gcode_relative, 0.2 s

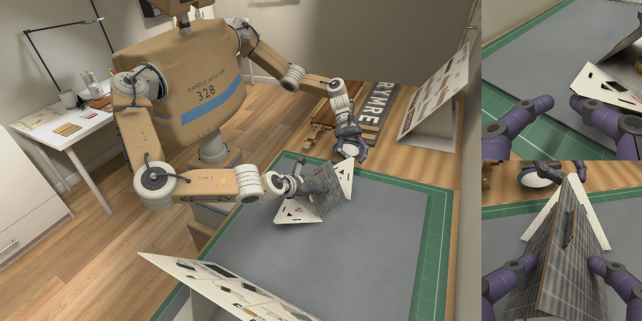R 483 -84 930, 25 80 -54, 95 -30 0, 47, tips 0 -32 146, 0 32 147. L 561 93 913, 46 -77 -45, -86 -52 -1, 14, tips 0 16 146, 0 -15 146. Base. Camera 677 -685 1529, -49 62 -61, 84 52 -14

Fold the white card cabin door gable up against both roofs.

T1 G91 G1 X0.0 Y0.0 Z0.0 A0.0 B0.0 C0.0 S32.5
T2 G91 G1 X-6.2 Y-19.2 Z18.9 A1.3 B0.5 C-3.7 S15.0
